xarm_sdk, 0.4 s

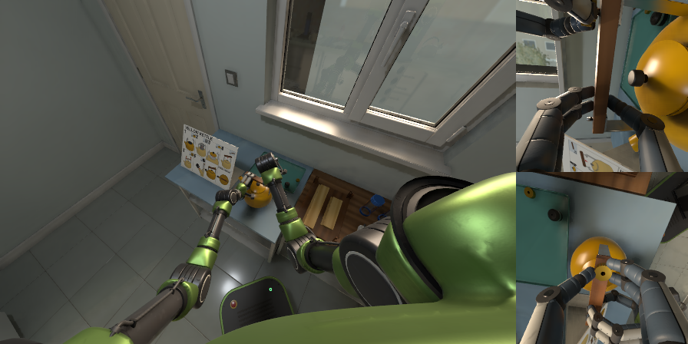R 571 -235 204, 0 -1 -100, -83 55 0, 15, tips 0 -17 145, 12 15 146, -12 16 146. L 642 -168 173, 65 -75 -12, -8 9 -99, 12, tips 0 12 144, 12 -17 146, -12 -17 146. Base. Head -18 52. Camera 101 -24 950, 58 -19 -79, -31 -95 0
right.set_servo_cartesian([570.5, -235.0, 203.7, -179.8, -0.4, -123.6])
right.set_gripper_position(101)
right.move_thumb(0.0, -16.8, 145.0)
right.move_index(11.5, 14.9, 146.0)
right.move_middle(-11.5, 15.6, 146.3)
left.set_servo_cartesian([641.8, -167.9, 173.5, -96.9, 0.1, -139.2])
left.set_gripper_position(78)
left.move_thumb(0.0, 12.0, 144.0)
left.move_index(11.5, -16.6, 145.9)
left.move_middle(-11.5, -16.5, 145.9)
base.move(0.0, 0.0, 0.0)
head.move(-18.2, 52.5)

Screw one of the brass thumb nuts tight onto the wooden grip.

right.set_servo_cartesian([570.0, -236.1, 203.8, -179.8, -0.4, -175.3])
right.set_gripper_position(2)
right.move_thumb(0.0, -12.8, 144.0)
right.move_index(11.5, 12.8, 145.9)
right.move_middle(-11.5, 12.6, 145.3)
left.set_servo_cartesian([639.9, -167.0, 163.6, -98.0, -0.1, -139.4])
left.set_gripper_position(0)
left.move_thumb(0.0, 3.0, 139.0)
left.move_index(11.5, -4.6, 141.9)
left.move_middle(-11.5, -4.6, 141.9)
base.move(-0.1, 0.0, 0.0)
